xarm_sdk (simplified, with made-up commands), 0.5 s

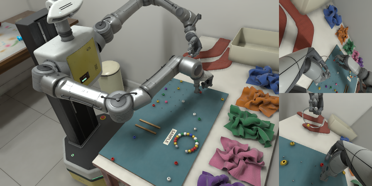R 704 161 32, 1 1 -100, 39 92 1, 10, tips 17 32 122, 18 70 123, 7 47 80, -11 43 71. L 603 308 139, 1 -98 -17, -58 -14 80, 1, tips 17 -39 134, 17 -63 135, 7 -49 68, -11 -47 60. Camera 888 -717 786, -41 64 -65, 89 45 -11
right.set_servo_cartesian([703.7, 160.8, 32.3, 179.1, 0.1, 157.3])
right.set_gripper_position(85)
right.move_thumb(16.7, 32.1, 121.7)
right.move_index(18.1, 69.8, 123.4)
right.move_middle(7.1, 47.4, 79.7)
right.move_ring(-10.7, 43.2, 71.3)
left.set_servo_cartesian([603.1, 308.2, 139.3, 102.3, -35.2, -6.8])
left.set_gripper_position(9)
left.move_thumb(16.7, -38.9, 133.8)
left.move_index(17.5, -63.4, 135.3)
left.move_middle(7.1, -49.2, 67.6)
left.move_ring(-11.1, -46.9, 60.4)

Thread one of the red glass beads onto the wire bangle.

right.set_servo_cartesian([702.3, 161.7, 10.6, 179.1, 0.1, 157.3])
right.set_gripper_position(87)
right.move_thumb(16.7, 32.7, 121.9)
right.move_index(17.5, 69.9, 123.3)
right.move_middle(7.0, 47.5, 79.7)
right.move_ring(-10.7, 43.1, 70.6)
left.set_servo_cartesian([603.0, 308.1, 139.4, 102.3, -35.2, -6.8])
left.set_gripper_position(0)
left.move_thumb(22.7, -53.9, 128.8)
left.move_index(19.2, -47.2, 129.3)
left.move_middle(7.0, -49.2, 67.5)
left.move_ring(-11.1, -47.0, 60.4)
